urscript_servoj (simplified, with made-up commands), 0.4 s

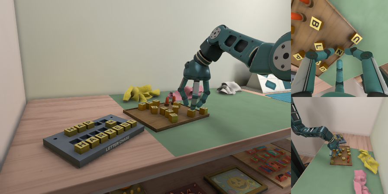R joints 35 3 103 23 -74 144, 409 -179 56, 0 1 -100, -100 -2 0, 33, tips 0 -25 153, 21 12 152, -22 12 152. Torso joints 751. Camera 109 419 248, 64 -72 -26, -73 -68 6
servoj([0.6135, 0.0580, 1.7978, 0.4100, -1.2854, 2.5142])
rq_move(199)
set_thumb([0.000, -0.025, 0.153])
set_index([0.021, 0.012, 0.152])
set_middle([-0.022, 0.012, 0.152])
set_torso([0.751])

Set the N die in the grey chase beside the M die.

servoj([0.6051, 0.0500, 1.7911, 0.4006, -1.2640, 2.5101])
rq_move(198)
set_thumb([0.000, -0.025, 0.152])
